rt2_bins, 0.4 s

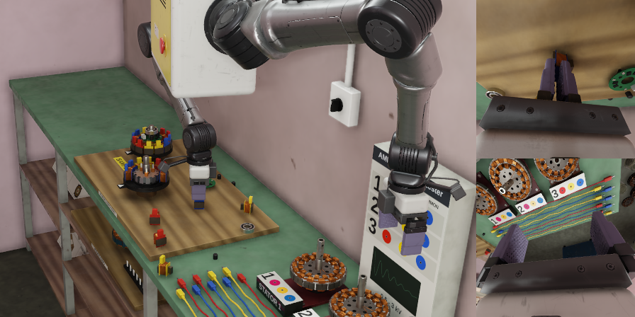R 301 -447 1135, 0 0 -100, 0 -100 0, 94. L 64 297 865, 0 0 -100, 17 99 0, 8. Base. Camera -350 -1648 1893, 24 88 -42, 97 -24 4

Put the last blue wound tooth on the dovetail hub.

0 128 128 128 128 128 128 0 127 129 138 128 128 128 255 128 128 128
